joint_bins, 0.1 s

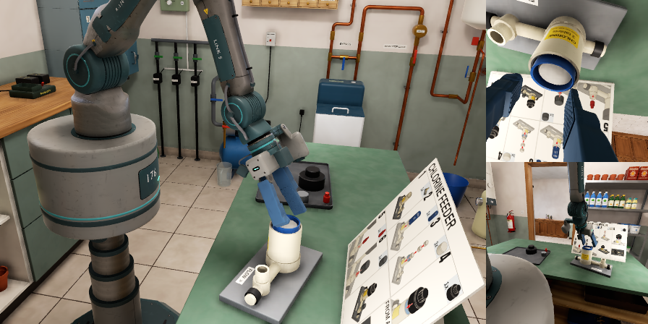R joints 20 38 122 8 -16 -4, 586 -217 946, 54 -24 -81, 41 91 0, 60. Torso joints 262. Camera 576 -982 1386, -13 91 -40, 99 16 3

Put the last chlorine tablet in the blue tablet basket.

129 128 128 118 127 137 205 128
